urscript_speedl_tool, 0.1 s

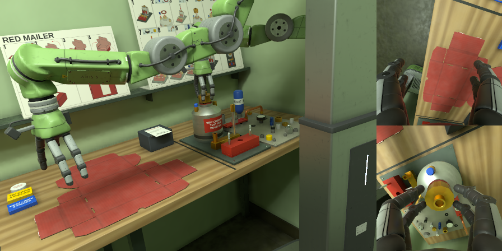R 40 262 1174, 0 100 0, -25 0 97, 55, tips 19 -35 146, 18 35 147, -18 36 147, -18 -35 146. L -345 279 619, 0 100 0, -74 0 68, 126, tips 18 74 147, 18 -74 147, -18 -74 147, -18 74 147. Base. Camera 458, -4 31 95, 99 12 0

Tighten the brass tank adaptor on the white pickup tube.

speedl(in_tool([0.000, 0.000, 0.000, 0.00, 0.00, 0.00]), a=5) # right
rq_move(143) # right
set_thumb([0.000, 0.000, 0.000]) # right
set_index([0.000, 0.000, 0.000]) # right
set_middle([0.000, 0.000, 0.000]) # right
set_ring([0.000, 0.000, 0.000]) # right
speedl(in_tool([0.000, 0.000, 0.000, 0.00, 0.00, 0.00]), a=5) # left
rq_move(0) # left
set_thumb([0.000, 0.000, 0.000]) # left
set_index([0.000, 0.000, 0.000]) # left
set_middle([0.000, 0.000, 0.000]) # left
set_ring([0.000, 0.000, 0.000]) # left
set_base([0.000, 0.000, 0.00])
